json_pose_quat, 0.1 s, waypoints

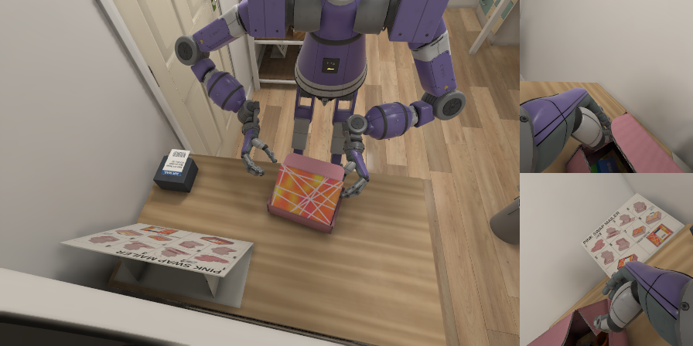R 385 -156 127, 51 82 -26, 85 -53 1, 41, tips 15 18 125, 21 74 126, 4 74 126, -13 75 122. L 427 87 99, 76 -51 -40, -56 -83 0, 0, tips 17 -40 123, 21 -56 127, 4 -54 126, -12 -48 121. Base. Camera 830 -5 828, -50 -20 -84, -23 97 -10
{"right": {"position": [0.385, -0.156, 0.127], "rotation": [0.294, -0.692, -0.386, -0.534], "gripper": 0.041, "thumb": [0.015, 0.018, 0.125], "index": [0.021, 0.074, 0.126], "middle": [0.004, 0.074, 0.126], "ring": [-0.013, 0.075, 0.122]}, "left": {"position": [0.427, 0.087, 0.099], "rotation": [0.159, 0.800, -0.246, 0.523], "gripper": 0.000, "thumb": [0.017, -0.040, 0.123], "index": [0.021, -0.056, 0.127], "middle": [0.004, -0.054, 0.126], "ring": [-0.012, -0.048, 0.121]}, "base": [0.000, 0.000, 0.000]}

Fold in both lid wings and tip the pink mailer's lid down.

{"right": {"position": [0.393, -0.170, 0.142], "rotation": [0.361, -0.633, -0.496, -0.472], "gripper": 0.040}, "left": {"position": [0.427, 0.087, 0.098], "rotation": [0.160, 0.801, -0.247, 0.522], "thumb": [0.017, -0.050, 0.120], "index": [0.020, -0.046, 0.123], "middle": [0.004, -0.051, 0.124], "ring": [-0.012, -0.048, 0.120]}}
